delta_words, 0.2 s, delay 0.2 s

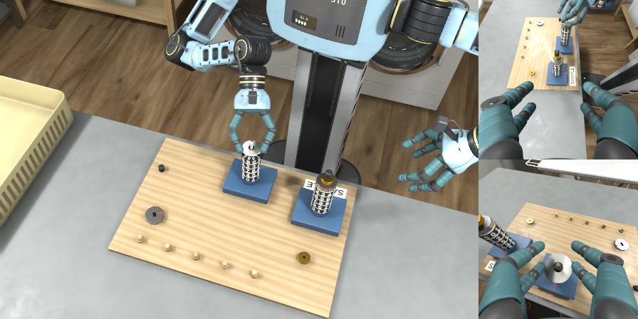R 31 930 719, 0 67 -74, -100 0 0, 37, tips 19 -27 131, 19 27 131, -19 28 131, -19 -28 131. L 353 832 596, -63 75 18, 28 0 96, 71, tips 19 44 131, 19 -44 131, -19 -44 131, -19 44 131. Camera 1111, 0 81 59, 100 0 0

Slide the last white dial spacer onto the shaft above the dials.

R down 10 open 1t500500500i500500500m500490498r500510498 L right 0 open 1i500500499m500501501r500499501
